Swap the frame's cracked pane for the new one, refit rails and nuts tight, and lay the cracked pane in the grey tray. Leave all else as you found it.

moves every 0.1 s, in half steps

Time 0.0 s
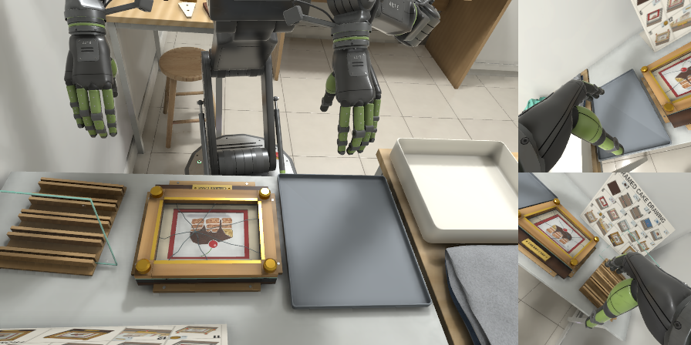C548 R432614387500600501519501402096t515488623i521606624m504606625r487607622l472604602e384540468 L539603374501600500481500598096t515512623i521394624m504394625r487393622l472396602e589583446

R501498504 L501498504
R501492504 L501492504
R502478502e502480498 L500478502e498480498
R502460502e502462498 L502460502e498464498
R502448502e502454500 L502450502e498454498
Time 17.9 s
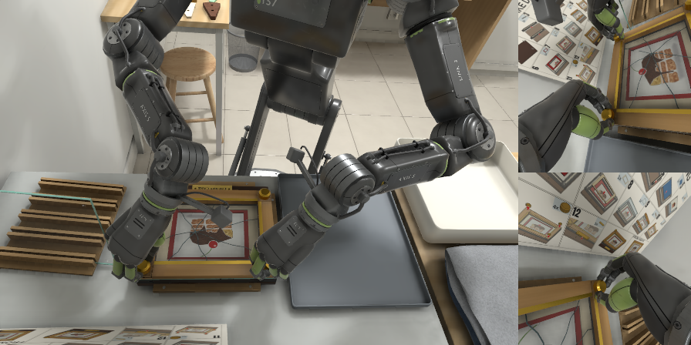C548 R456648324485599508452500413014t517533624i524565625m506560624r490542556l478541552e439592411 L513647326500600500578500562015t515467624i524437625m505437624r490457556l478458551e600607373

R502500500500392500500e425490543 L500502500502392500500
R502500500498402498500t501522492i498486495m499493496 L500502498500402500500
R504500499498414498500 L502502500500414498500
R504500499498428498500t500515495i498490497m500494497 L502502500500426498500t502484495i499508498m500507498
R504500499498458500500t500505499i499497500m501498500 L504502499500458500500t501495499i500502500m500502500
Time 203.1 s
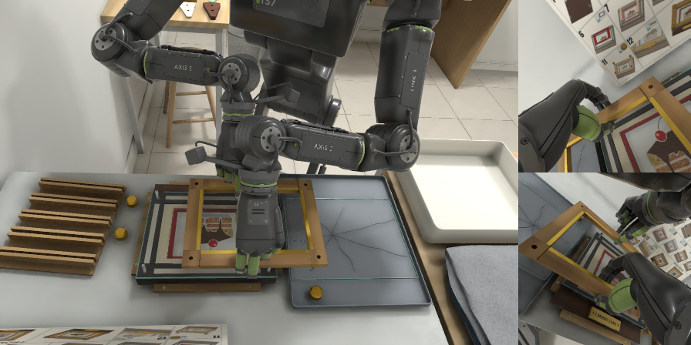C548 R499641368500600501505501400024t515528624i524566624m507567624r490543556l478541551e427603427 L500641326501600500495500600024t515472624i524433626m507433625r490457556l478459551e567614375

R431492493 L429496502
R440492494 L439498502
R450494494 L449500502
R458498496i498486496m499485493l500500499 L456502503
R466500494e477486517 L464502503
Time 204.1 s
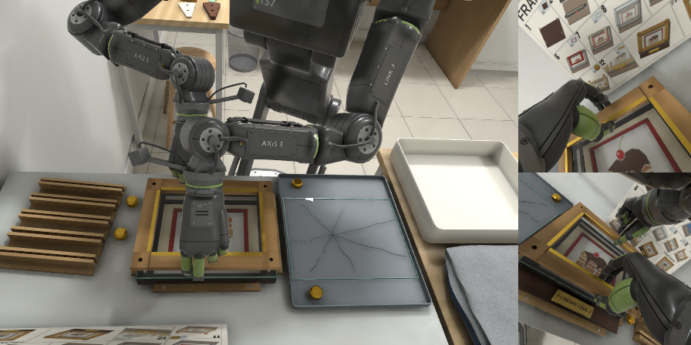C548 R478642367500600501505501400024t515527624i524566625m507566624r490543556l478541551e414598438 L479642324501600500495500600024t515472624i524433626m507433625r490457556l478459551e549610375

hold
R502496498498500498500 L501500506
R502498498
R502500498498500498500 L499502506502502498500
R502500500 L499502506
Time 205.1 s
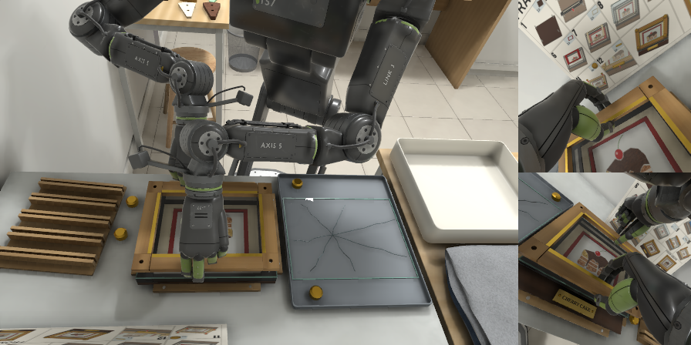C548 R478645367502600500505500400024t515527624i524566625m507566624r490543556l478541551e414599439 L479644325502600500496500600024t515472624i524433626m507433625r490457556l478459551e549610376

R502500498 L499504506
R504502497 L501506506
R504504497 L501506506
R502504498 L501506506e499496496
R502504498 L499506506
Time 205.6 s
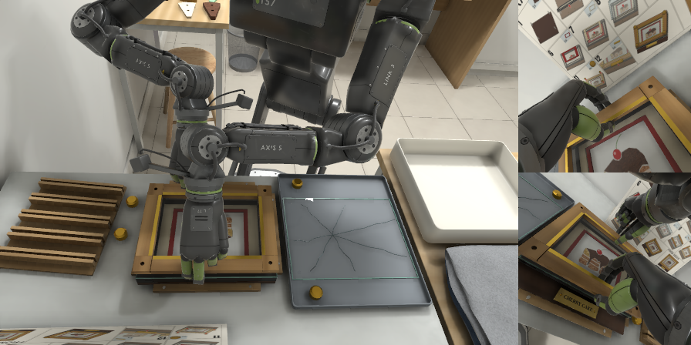C548 R478647367502600500505500400024t515527624i524566625m507566624r490543556l478541551e415600440 L479646325502600500496500600024t515472624i524433626m507433625r490457556l478459551e549611376

hold
hold
hold
R502500498 L499500504
R502504500 L498504502
R500508502 L500506502
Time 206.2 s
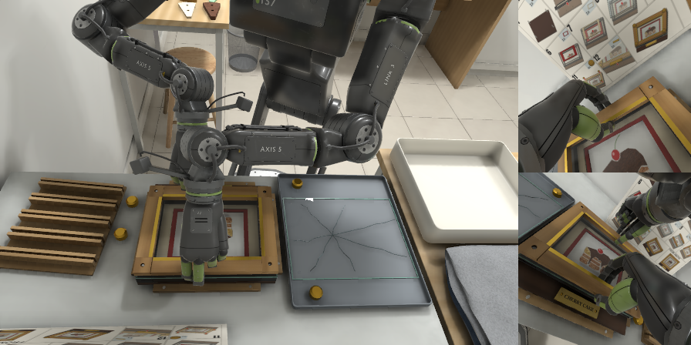C548 R478648367502600500505500400024t515527624i524566625m507566624r490543556l478541551e415601440 L479648325502600500496500600024t515472624i524433625m507433625r490457556l478459551e549611376

R500510502 L500506502t503473490
R500510502500500500500 L500506502
R501508504 L500504500
R501504504 L500502500
hold
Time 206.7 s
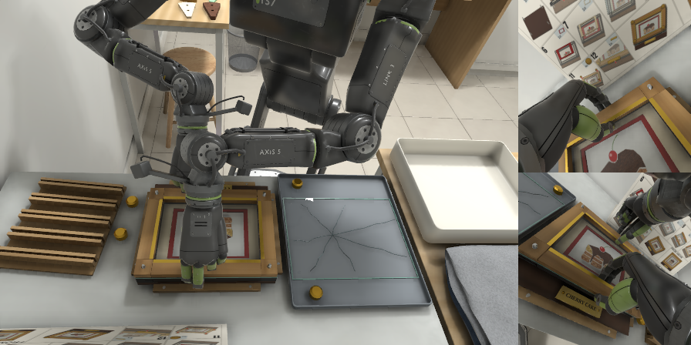C548 R478651367502600499505499400024t515528624i524567625m507567624r490543556l478541551e415602441 L478650324502600500497500600024t515472624i524433625m507433625r490457556l478459551e549611376

Lt504471489
R502502502
hold
hold
hold
R501502504
L502496500
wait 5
L502498500
hold
hold
Rt503525491i498489497m499488495 Lt502478493i498513497m499512496
Rt501509498i499496499m500496499 Lt501492498i499504499m500504499
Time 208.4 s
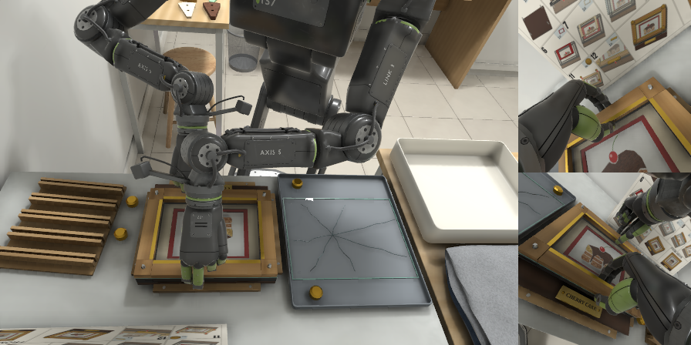C548 R478651367502600499505499400024t515528624i523567625m506567624r490543556l478541551e415602441 L479650324502600500497500600024t515473624i524433626m507433625r490457556l478459551e549611376

R501502504t500499500i500501500m500501500 L502496502t500501500i500499500m500499500
Rt500497500i500503500m500503500 Lt500503500i500497500m500497500
Rt500496500i500505500m500505500 Lt500504500i500495500m500495500
Rt500492500i500509501m500508501r500498503l501499503 L502498502t500508500i500492500m500492500r500500503l500500503
Rt500494500i500510501m500508501r500499503l500499503 Lt500506500i500495500m500495500r500501504l500501503
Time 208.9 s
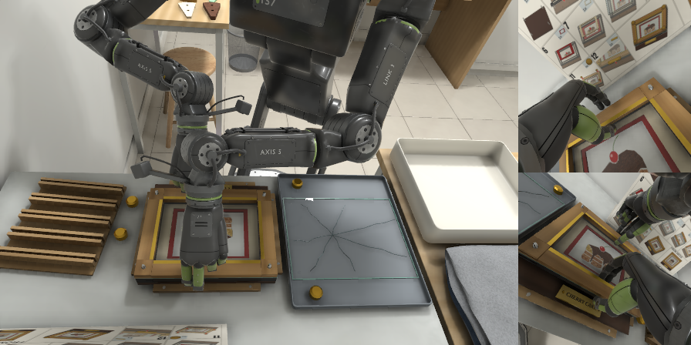C548 R478651368502600499505499400037t515520624i523572625m507573624r490542557l478541552e415602441 L479650324502600500497500600039t515480624i524426626m507426626r490458558l478459552e549611376

Ri500509501m500508501r500498506l501498506 Lt500503500i500498500r500502507l501502506
R502500502i501507500r500499503l500499503 L502496500i500501500r500501504l500501504
R502488502t500501500i501505500m500504501 L502486500t500499500r500499503l500500503
R502472502r500500502l500500502 L502474502r500500502l500500502
R502462502i500496500m500497500 L502466502r500500502
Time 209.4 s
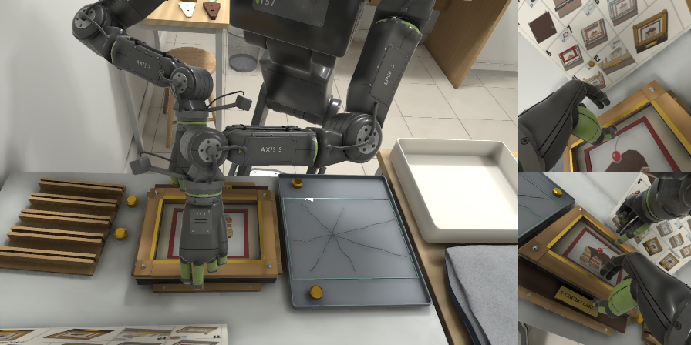C548 R478648368502600500505500400046t515519624i524580625m507580626r490541562l478539556e415601441 L479647324502600500497500600040t515481624i524426626m507425625r490458564l478460558e549610375

R502464502i500494500m500495500r500500502l501500502 L504466501
R493476495m500495500r500500502l501500502 L518476498500510500500r500501501l501500501
R479486486r500500502 L536488497500524500500r500501501
R461494477e482476503 L564494494500542500500r500501501
R445496468r500499501 L588494491500558500500l500501501
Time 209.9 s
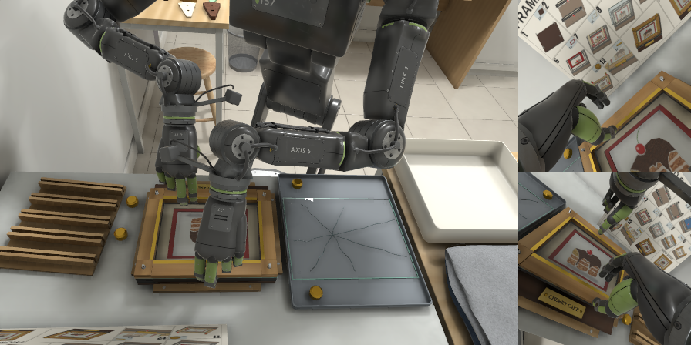C548 R471643364502600500505500400040t515520624i524575625m507575625r490541565l479539559e412596441 L489642323502600499520500598040t515481624i524426626m507425625r490460566l479460559e561611373

R431494463r500499501 L608494487502570502500
R422494458 L618494487502578502500e661474489
R422496456498500502500 L618494487500578502500
R424496458 L614494488502576502500
R432496464 L600494489502568502500
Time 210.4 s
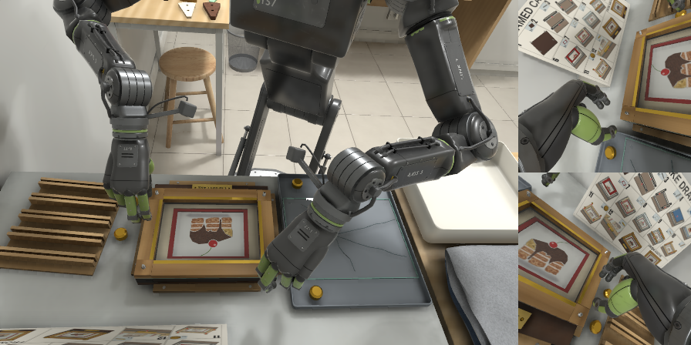C548 R450642352501600500505500400040t515520624i524575625m507574625r490540566l479539559e408590442 L519641319502600500579499561040t515481624i524426626m507425625r490460566l479461560e601604371

R441500471m500499500 L586498489500558502500t500499500i500501500m499501500
R453512477t500505500i499498500m500497499r500500499 L567512491500546502500m500502500
R464524483t500500501i499500500m500499500r500501500 L554526493500536502500
R473534487t500499500i500499500r500500501 L540534496500528500500m500501500
R480534490t500498500r500500501 L530532498500520500500
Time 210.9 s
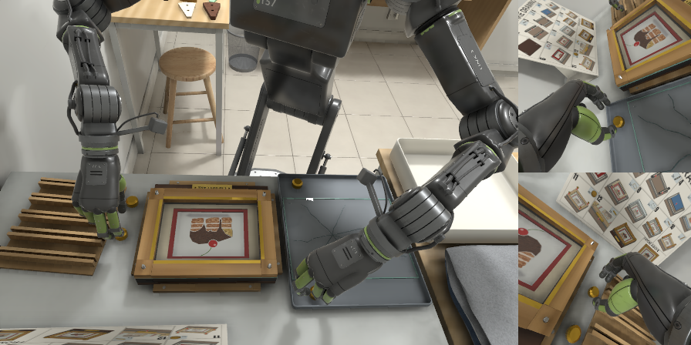C548 R440648346501600500505500400037t515521625i523574625m507573625r490540566l479539559e408590441 L534646317500600500595500530038t515480624i524427626m507427625r490460566l479461560e612598373

R489520496 L516520501500512500500
L506506501
hold
hold
hold
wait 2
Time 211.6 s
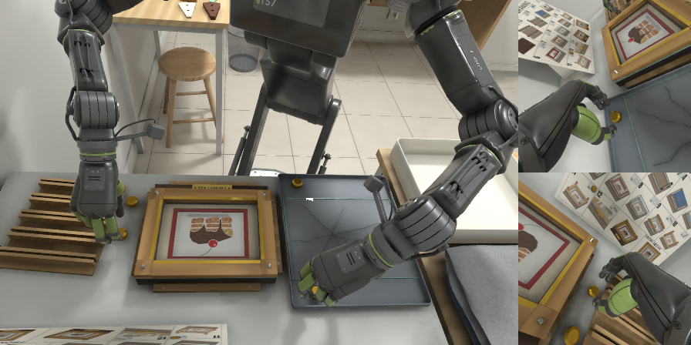C548 R439650345500600500505500400038t515520624i524573625m507573625r490540566l479539559e409591441 L536649317500600500597500525038t515480624i524427626m506427625r490460566l479461560e613599374

R502498502 L499498504
hold
hold
hold
R499510504500498500500 L498508502
R497522505 L496520503
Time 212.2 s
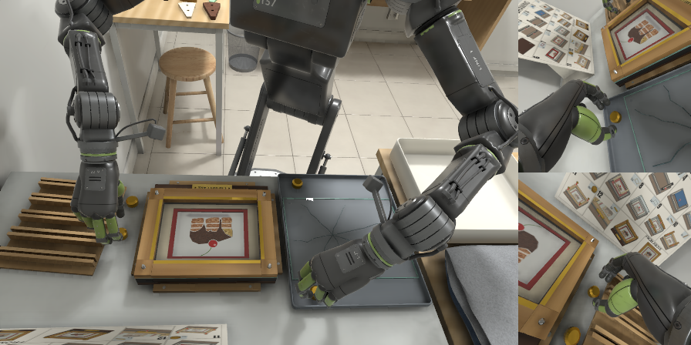C548 R439651346500600500505500400038t515520624i524573625m507573625r490540566l479539559e409592441 L536650317500600500597500525038t515480624i524427626m506427625r490460566l479461560e613599374

R499528504e504506497 L498526502
R500524502 L500524500
R498520502 L500520502
R500514502 L500514502
R500506502 L500506502500500498500
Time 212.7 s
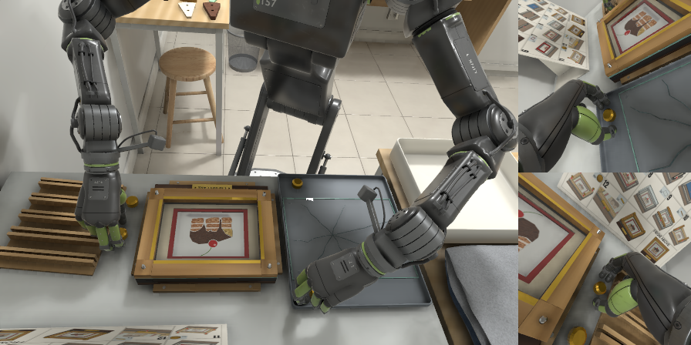C548 R439658346500600500506500400038t515520624i524573625m507573625r490540566l479539559e410594441 L535656317500600500597500525038t515480624i524427626m506427625r490460566l479461560e611602375

hold
L498498502500500500500
Rt500506500i500495500m500494500 Lt500494500i500507500m500506500
Rt500512500i500488500m500488500 Lt500488500i500512500m500512500
Rt500509500i500491500m500492500 Lt500489500i500508500
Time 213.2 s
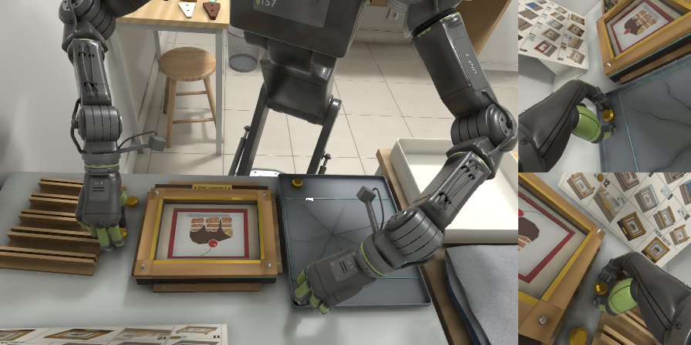C548 R439658346500600500506500400027t515526625i524568625m507567626r490540566l479539559e410594441 L535657317500600500597500525026t515474624i524433626m506433626r490460566l479461560e611602375

Rt500505499i499498500m500497499r500500499 Lt500496500i500506500
Rt501511497i499496499m499495498r500500497l500500498 Li499503499m500501499
Rt502516495i499493498m499492497 Lt500493498i499506498m500503498r500500498l500499498
R500498502i499492498r500500497l501500497 Lt501485495i499508497m500506497r500500497l501500497
Rt501515496i499491498m500492497r500500497 Lt502483494i499508497r500500497l501499497
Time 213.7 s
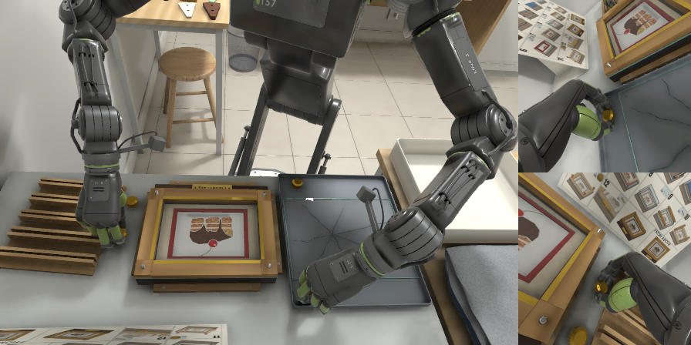C548 R439658346500600500506500400017t515532624i524564625m506563625r490540563l479539557e410594441 L535657317500600500597500525017t515470624i524437625m506439625r490460564l479461558e611602375

Ri499491497m500492497r500500497l501501498 Lt502484495i498509498m499507498r500500497l501499497
Rr500500497l500500498 Li498510497r500500497
Rt501515495r500500497l500500498 Lt501490497i499508498m500505498r500500497l500500498
Lr500500497l500500498
Ri498493498r500501497l500501498 Lm500504498l500500498
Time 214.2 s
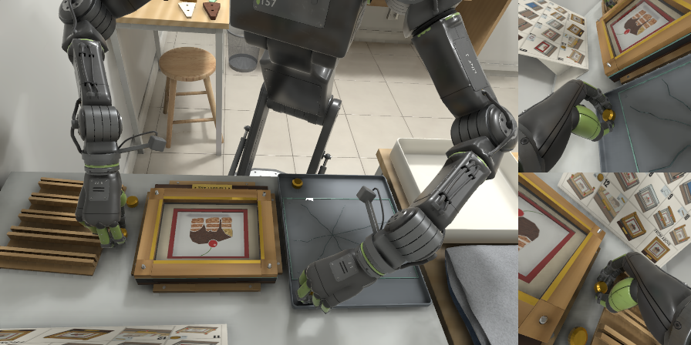C548 R439658346500600500506500400016t515532624i524563625m506562625r490540559l479540554e410594441 L535657317500600500597500525016t515470624i524438626m506439625r490460560l479460554e611602375

R500496502 L500496502r500499497l500499498
R500484502 L501484504
R502470502500498502500r499501499l500501499 L498470502500498500500
R507458495500492502500t501509497i499494498m500495498l500501499 L491458504500486500500t502489497m500504499r499499499l500499499
R512450487500482500500r500501499l500501499 L483454509500472500500
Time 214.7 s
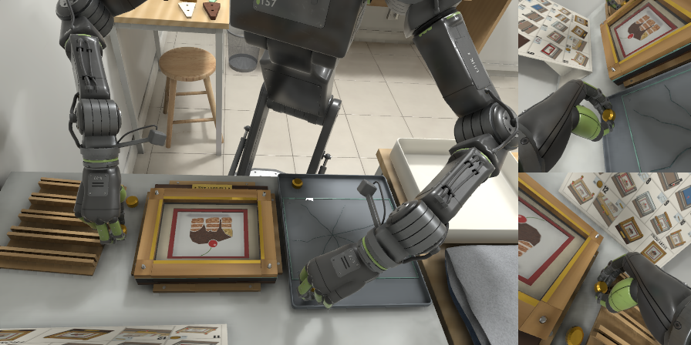C548 R439653345499600500508500400016t515531624i524563625m506563625r490541557l478541552e409592440 L534651317500600500596500529016t515470624i524438626m506439625r490459557l478459552e612600374

R518452478500474498500r500502499 L476456513500460500500
R523458473500468500500 L470464514500450500500t502488497r500498499l500500499
R527470470500466500500 L466474515500444500500t502486497i498508498m500505498
R525482471500464500500 L466484515500440500500t502485495i498509497m500506497
R525490471498460498500t501511497 L464490515500436500500t502484495i498510497
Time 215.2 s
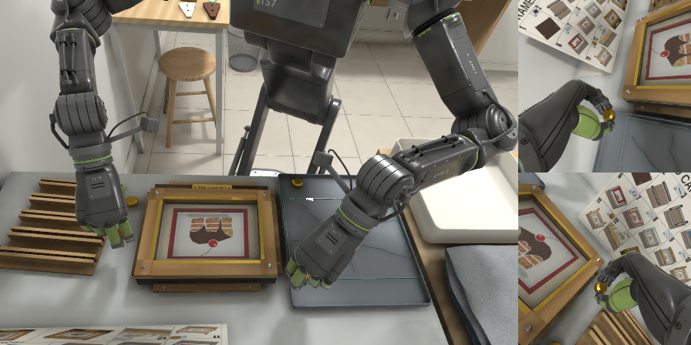C548 R445645338500600501534501406017t515531624i524563625m506562625r490543556l478542551e412587432 L527644320501600500576499565016t515469624i524437626m506439625r490457556l478458551e610603375

R527490470498460498500t501513496i499494498 L464490515500434500500
R527490470498460500500t501515496i499493498m500494498 L466490515500434500500
R525492473498462500500m500493498 L466492515500436500500
R524494475498468500500t502515496i498492498 L470496514500446500500
R520496478500472500500m500493497 L474498513500456500500
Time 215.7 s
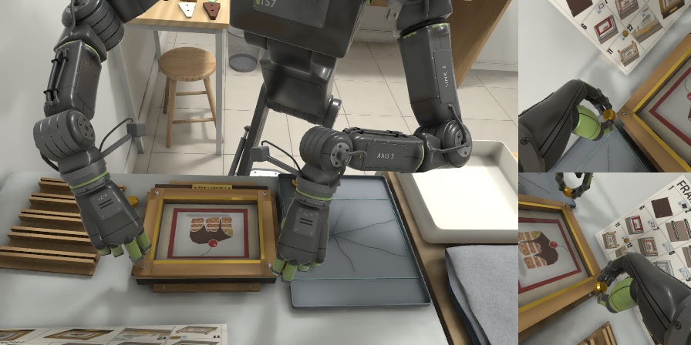C548 R452643329500600500567500426016t514532624i524563625m506563625r490543556l478542551e422587420 L518642324500600501521500598016t515469624i524437626m507439625r490457556l478458551e593613375

R518500480500478500500t502512497i498493498m500494497 L478500511500466498500
R517504484498484500500t502509497i499494498m500495498 L480504510500474498500t502487496i498509497m499505498
R512504489498490502500 L483506509500482500500t502490498i499508498m499503499
R509504492500492502500t501510497 L487504509498488500500t501490497
R506502497 L493502505500494500500t501489497
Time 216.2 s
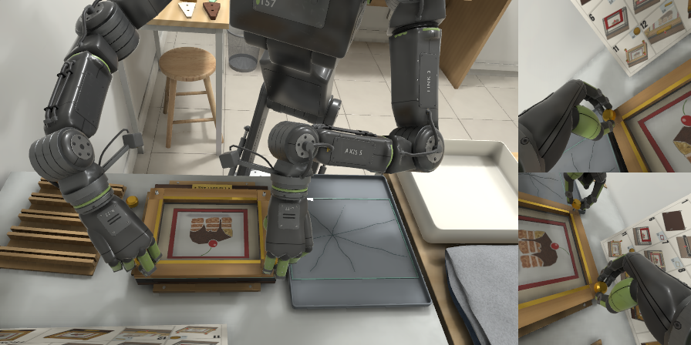C548 R456644324500600500577500437017t515531624i524563625m506562625r490543556l478542551e431586412 L512643326500600500498500600016t516470624i524437626m506439625r490457556l478458551e582616376

L498500502500498500500
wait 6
R501496504
hold
hold
R500498502 L502500502
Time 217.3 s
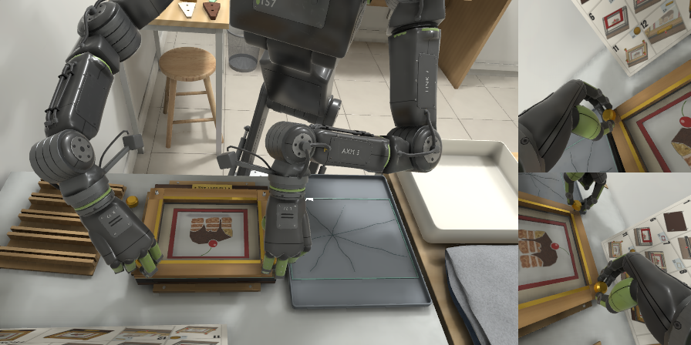C548 R456645324499600500578500437017t514531624i524563625m506562625r490543556l478542551e431586412 L512644326500600500497500600016t515470624i524437626m506439625r490457556l478458551e582616376

R500500500500500498500 L504502501
R500502500 L504502501
R500502502 L504502501
R500502502 L504504501
R500504502 L502506502
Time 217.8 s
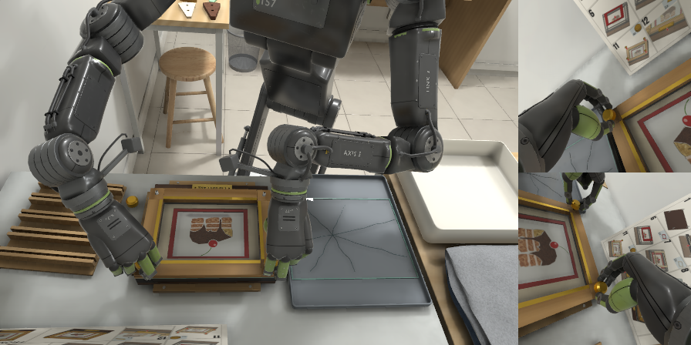C548 R456646324500600500578500437017t514531624i524563625m506562625r490543556l478542551e433586411 L513645326500600500497500600016t515470624i525437626m506439625r490457556l478458551e583616377

R501504504 L500506502
R501504504 L500506502
R500504502 L500504502
R500502502500506500500 L500504502500504500500t502488497i498509497
R501500504500530502500e473500518 L500504502500528500500t502486496
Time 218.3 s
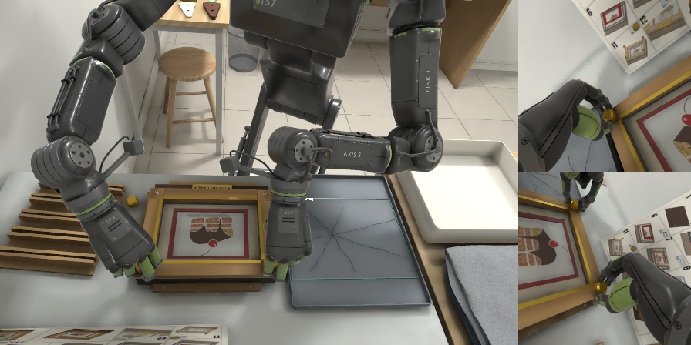C548 R456647324500600500576500436016t514531624i524563625m506562625r490543556l478542551e433587411 L513646326500600500498500600016t515470624i524438626m506440624r490457556l478458551e583617377

R499502504500556502500 L500504502500556500500t502484495i498510496m501503499
R499502504500566500500t502511497m501496498 L500504502500568500500t502483495m501504499
R499502504502568498500t503512497i498493498m501495498 L500502502500570500500i498511496
R498502502502570500500t503514496i498492498m500494498e487504515 L500502502502568500500t502484495
R499502504500570500500t503515495m500493497 L500502502502570500500
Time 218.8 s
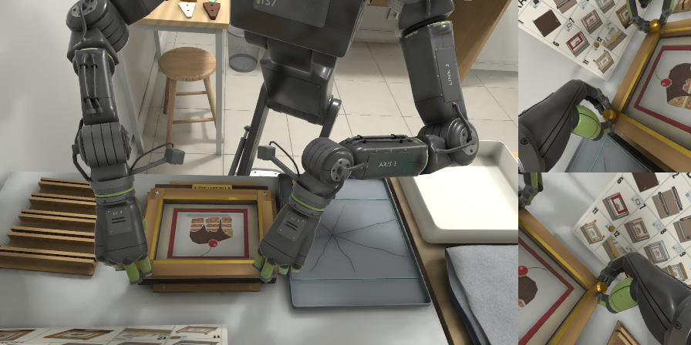C548 R456647324500600500528500404016t514531624i524563625m506563625r490543556l478542551e424587418 L513647325500600500554500584015t516469624i524438625m507440625r490457556l478458551e597610375

R499502504500574500500i498492497 L501502504500574500500
R499502504502578502500t503515496i498491497 L499504504500578500500
R499502504502584502500t503514496 L499504504500582500500e510454469
R499504504502588502500 L501504504500586500500
R499504504502590502500 L501504504502590500500
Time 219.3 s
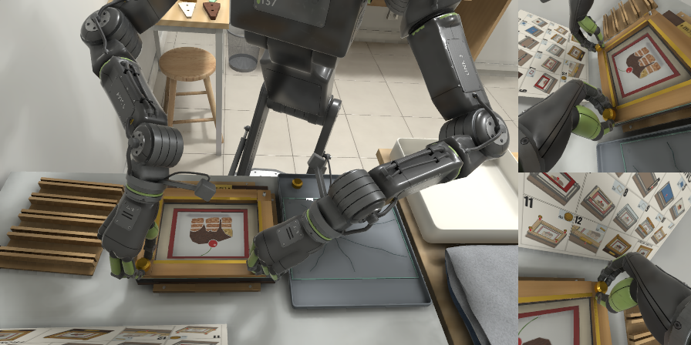C548 R456647324501600499448500415016t514532624i524563625m506563624r490543556l478542551e430591415 L513647325500600499598500517015t516469624i524437625m507440625r490457556l478458551e601600368

R499504504502592502500 L501504504502592500500
R499504504502596500500e588496450 L501504504500596500500
R499504506504598499500 L501504506500598500500
R500504508504578501500e589472454 L501504506502578500500
R500502508502540502500 L501504506502540498500
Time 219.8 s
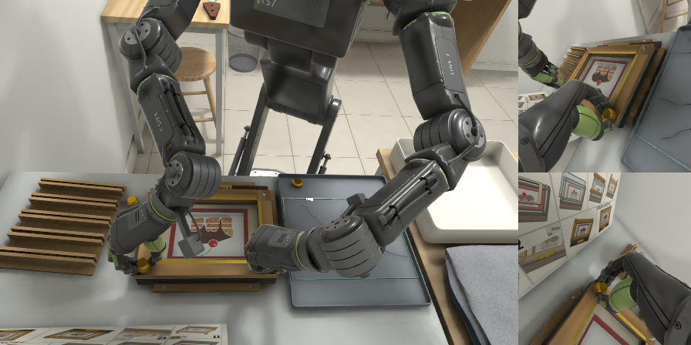C548 R456647324500600499403500475016t514531624i524562625m506562624r490543556l478542551e452588403 L512646325499600500582501443015t516469624i524437625m507440625r490457556l478458551e584595360

R500502508
hold
hold
R497502507502472500500e467500509
R495500507502444500500
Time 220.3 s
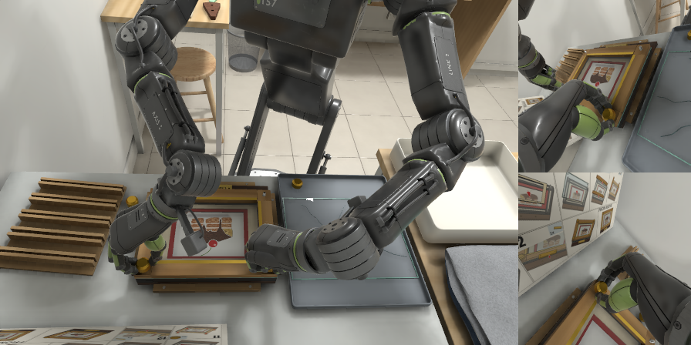C548 R456647324500600499405499469016t515531624i523563625m506562624r490543556l478542551e450587403 L512646325499600500581500442015t515469624i524437625m507440625r490457556l478458551e583595360

R493500507502428500500
R493500507502422500500t501516495m500495499
R495500505502422500500e430492538
R495500505500424500500
R494500503500426500500t499516495
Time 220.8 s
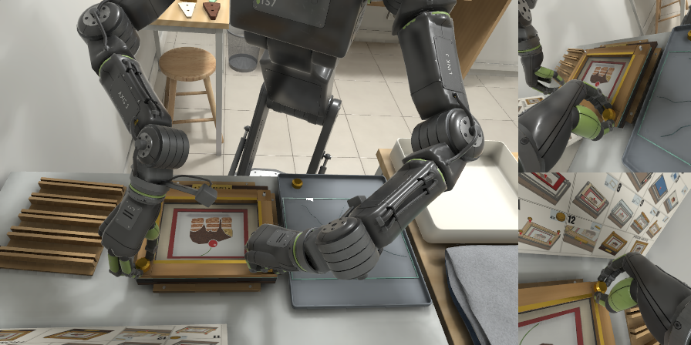C548 R456647324500600499453500412016t517531624i523563625m506562625r490543556l478542551e430587413 L512646325500600500581500442015t515469624i524437625m507440625r490457556l478458551e583595360

R494500501500426500500
R496498501500426500500
R496498501500426500500e476482513
R496500501500428500500t498515495
R496498501500430500500
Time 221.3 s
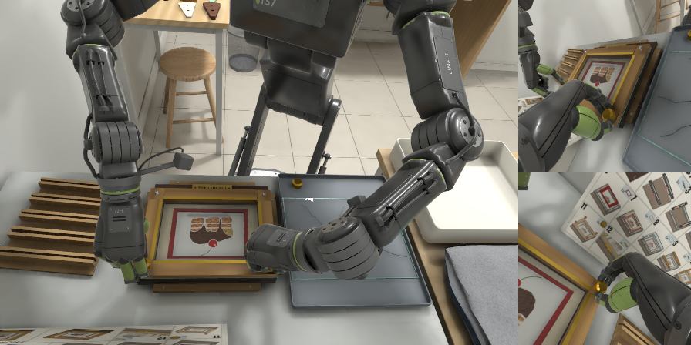C548 R456647324500600500519500402016t516531624i523563625m506562625r490543556l478542551e423584418 L512646325500600500581500442015t515469624i524437625m507440625r490457556l478458551e583595360

R496498501500432500500
R498498498498434500500
R498498498498434498500
R498498498498438498500
R500496500498446500500
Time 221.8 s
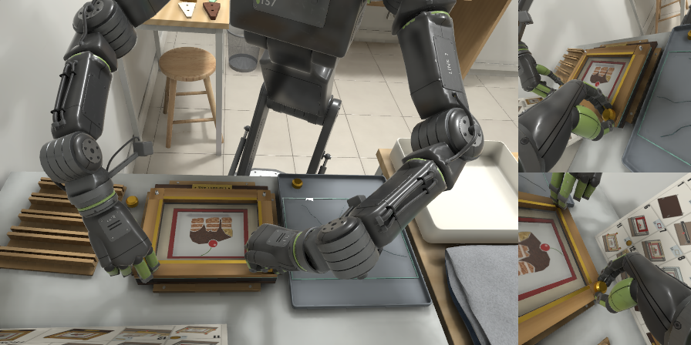C548 R456647324500600500570500429016t516531624i523563625m506562625r490543556l478542551e429585413 L512646325500600500581500442015t515469624i524438625m507440625r490457556l478458551e583595360

R500494500498466500500
R500492500
R500488500
R500484500
hold
